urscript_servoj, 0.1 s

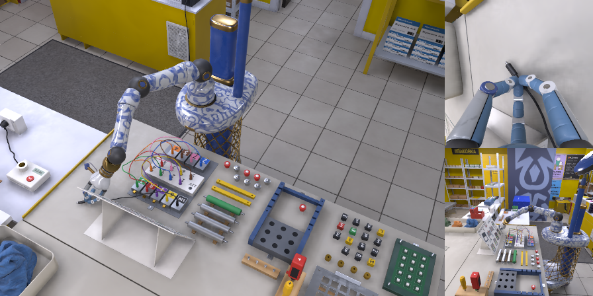R joints 28 78 51 62 -101 46 -98, 789 -125 856, 54 -30 -79, -64 46 -62, 1, tips 0 -8 147, 8 3 147, -8 3 147. Torso joints 575. Base. Camera 1518 870 2382, -62 -31 -72, -49 87 4
servoj([0.4904, 1.3611, 0.8844, 1.0896, -1.7574, 0.7984, -1.7067])
rq_move(254)
set_thumb([0.000, -0.008, 0.147])
set_index([0.008, 0.003, 0.147])
set_middle([-0.008, 0.003, 0.147])
set_torso([0.575])
set_base([0.000, 0.000, 0.0000])

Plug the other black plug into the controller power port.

servoj([0.4874, 1.3684, 0.8824, 1.0807, -1.7568, 0.7959, -1.7099])
rq_move(255)
set_thumb([0.000, -0.002, 0.146])
set_index([0.001, 0.001, 0.146])
set_middle([-0.001, 0.001, 0.146])
set_base([0.000, 0.000, 0.0001])
